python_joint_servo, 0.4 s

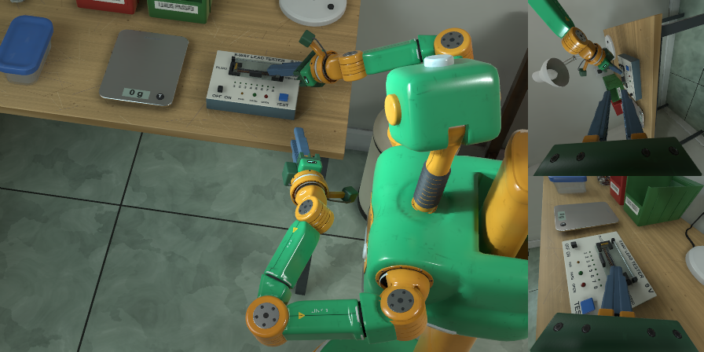R joints 64 117 -82 127 -145 36 72, 360 -458 65, 74 -36 -57, -43 -90 1, 0. L joints 75 12 -79 126 33 -46 129, 283 -198 157, 22 -93 -28, 12 31 -94, 19. Torso joints 607. Camera 259 811 1434, 5 -58 -81, -99 -14 4
right.servo_j([1.124, 2.046, -1.430, 2.213, -2.539, 0.629, 1.254])
right.gripper.move(0.000)
left.servo_j([1.305, 0.214, -1.376, 2.201, 0.573, -0.808, 2.246])
left.gripper.move(0.019)
torso.move(0.607)

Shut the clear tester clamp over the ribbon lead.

right.servo_j([1.051, 2.116, -1.197, 2.228, -2.255, 0.666, 1.079])
left.servo_j([1.304, 0.215, -1.376, 2.203, 0.572, -0.809, 2.246])
